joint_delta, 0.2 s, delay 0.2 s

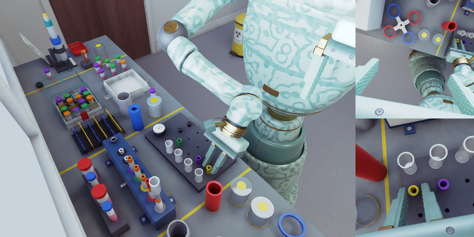R joints 80 4 -105 96 68 -100 134, 470 45 46, 55 0 -84, 0 -100 0, 22. L joints 143 47 -110 99 164 -124 92, 444 258 410, 0 0 -100, 0 -100 0, 110. Torso joints 320. Base. Camera 768 296 657, -41 -55 -73, -77 64 -4

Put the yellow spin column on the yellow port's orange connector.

R500502502500502504497488 B500500500
